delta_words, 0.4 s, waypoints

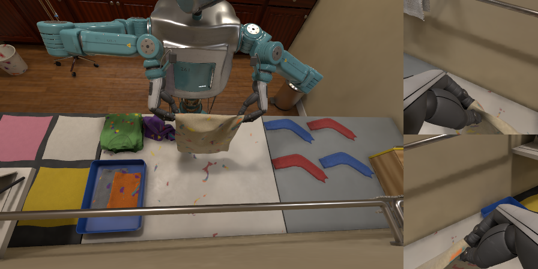R -42 524 326, 69 67 -30, -59 27 -76, 0, tips 12 40 124, 22 47 125, 5 47 125. L 179 522 334, -66 67 -35, -65 -27 72, 0, tips 14 -44 124, 22 -52 126, 6 -49 126. Base. Camera 905, 8 89 45, 100 -9 0

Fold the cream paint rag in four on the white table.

R right 9 down 25 away 13 tipaway 5 ccw 1t507535482i496477488m501489493 L right 10 down 25 away 12 tipaway 4 cw 1t505465481i497526487m499513492 B500500500
